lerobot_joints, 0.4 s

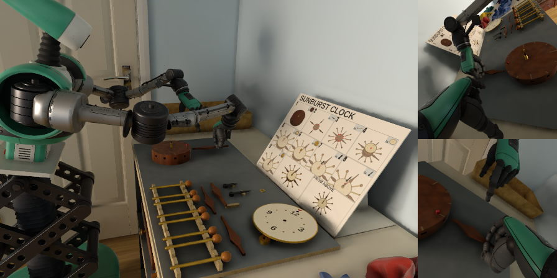R joints 92 18 -74 48 107 -75 -61, 641 -52 30, -6 0 -100, 7 100 -1, 0, tips 18 38 106, 19 55 108, 6 45 63, -10 43 56, -22 42 51. L joints 69 37 -44 99 73 -80 -13, 560 88 87, 0 1 -100, -51 86 1, 72, tips 15 12 123, 16 -105 124, 6 -43 74, -10 -40 66, -22 -39 59. Torso joints 164. Base. Camera 274 -1051 457, 29 89 -34, 95 -30 3
{"right_j1.pos": 91.9, "right_j2.pos": 18.2, "right_j3.pos": -74.4, "right_j4.pos": 48.0, "right_j5.pos": 107.2, "right_j6.pos": -75.4, "right_j7.pos": -60.5, "right_grip.pos": 0, "right_thumb_x.pos": 18.2, "right_thumb_y.pos": 37.7, "right_thumb_z.pos": 106.5, "right_index_x.pos": 18.8, "right_index_y.pos": 54.7, "right_index_z.pos": 108.3, "right_middle_x.pos": 6.4, "right_middle_y.pos": 45.2, "right_middle_z.pos": 62.6, "right_ring_x.pos": -10.0, "right_ring_y.pos": 42.7, "right_ring_z.pos": 56.0, "right_little_x.pos": -22.2, "right_little_y.pos": 41.8, "right_little_z.pos": 51.1, "left_j1.pos": 69.4, "left_j2.pos": 37.0, "left_j3.pos": -44.1, "left_j4.pos": 99.5, "left_j5.pos": 73.1, "left_j6.pos": -80.2, "left_j7.pos": -12.7, "left_grip.pos": 75, "left_thumb_x.pos": 14.9, "left_thumb_y.pos": 12.2, "left_thumb_z.pos": 123.0, "left_index_x.pos": 15.5, "left_index_y.pos": -105.5, "left_index_z.pos": 123.8, "left_middle_x.pos": 6.1, "left_middle_y.pos": -43.4, "left_middle_z.pos": 73.9, "left_ring_x.pos": -9.8, "left_ring_y.pos": -40.1, "left_ring_z.pos": 65.6, "left_little_x.pos": -21.6, "left_little_y.pos": -38.9, "left_little_z.pos": 59.3, "t1.pos": 163.7, "forward.pos": 0.0, "left.pos": 0.0, "turn_left.pos": 0.0}

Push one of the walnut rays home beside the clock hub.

{"right_j1.pos": 93.1, "right_j2.pos": 12.4, "right_j3.pos": -73.2, "right_j4.pos": 36.6, "right_j5.pos": 109.3, "right_j6.pos": -83.0, "right_j7.pos": -70.4, "right_grip.pos": 0, "right_thumb_x.pos": 21.8, "right_thumb_y.pos": 53.8, "right_thumb_z.pos": 96.9, "right_index_x.pos": 21.9, "right_index_y.pos": 39.7, "right_index_z.pos": 98.4, "right_middle_x.pos": 6.4, "right_middle_y.pos": 44.4, "right_middle_z.pos": 63.1, "right_ring_x.pos": -10.1, "right_ring_y.pos": 42.9, "right_ring_z.pos": 55.9, "right_little_x.pos": -21.9, "right_little_y.pos": 41.9, "right_little_z.pos": 51.2, "left_j1.pos": 69.4, "left_j2.pos": 36.9, "left_j3.pos": -44.1, "left_j4.pos": 99.5, "left_j5.pos": 73.1, "left_j6.pos": -80.2, "left_j7.pos": -12.7, "left_grip.pos": 75, "left_thumb_x.pos": 14.5, "left_thumb_y.pos": 12.1, "left_thumb_z.pos": 123.2, "left_index_x.pos": 15.5, "left_index_y.pos": -105.5, "left_index_z.pos": 124.0, "left_middle_x.pos": 6.1, "left_middle_y.pos": -43.8, "left_middle_z.pos": 73.2, "left_ring_x.pos": -9.8, "left_ring_y.pos": -40.1, "left_ring_z.pos": 65.7, "left_little_x.pos": -21.4, "left_little_y.pos": -38.9, "left_little_z.pos": 59.3, "t1.pos": 163.7, "forward.pos": 0.0, "left.pos": 0.0, "turn_left.pos": 0.0}
